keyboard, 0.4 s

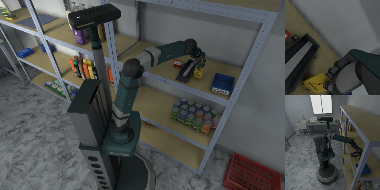R 355 674 960, 22 97 -6, 67 -10 73, 5, tips 16 31 124, 22 50 125, 4 52 125. Base. Camera 768, -1 69 72, 100 2 0

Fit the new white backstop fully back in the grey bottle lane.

> a25 r37 w17 i3 j1 z46 thumb -1 -15 0 index 0 26 0 middle 0 25 0
